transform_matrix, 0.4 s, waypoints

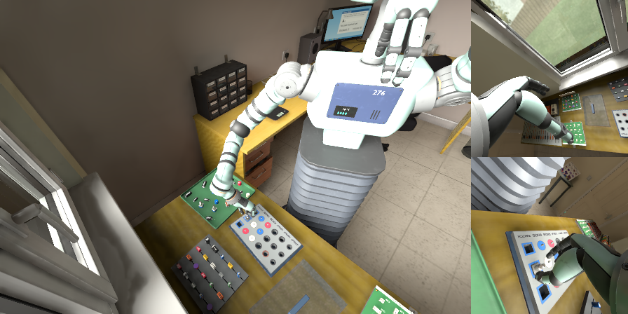R 311 -322 54, 0 1 -100, 7 100 1, 20, tips 12 17 104, 12 62 106, 6 37 62. L 399 -79 740, 0 0 -100, -100 0 0, 81, tips 13 10 103, 18 -89 104, 3 -90 105. Base. Camera 777 -187 875, -67 -25 -70, -30 95 -5
right matrix: -0.998 0.068 0.004 0.311 0.068 0.998 0.013 -0.322 -0.003 0.013 -1.000 0.054; gripper: 0.020; thumb: 0.012 0.017 0.104; index: 0.012 0.062 0.106; middle: 0.006 0.037 0.062
left matrix: 0.002 -1.000 -0.003 0.399 -1.000 -0.002 0.000 -0.079 0.000 0.003 -1.000 0.740; gripper: 0.081; thumb: 0.013 0.010 0.103; index: 0.018 -0.089 0.104; middle: 0.003 -0.090 0.105
base: 0.000 0.000 0.000

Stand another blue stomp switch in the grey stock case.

right matrix: -0.999 0.035 -0.001 0.310 0.035 0.999 0.006 -0.392 0.001 0.006 -1.000 0.081
left matrix: 0.001 -1.000 -0.003 0.399 -1.000 -0.001 0.000 -0.079 0.000 0.003 -1.000 0.740
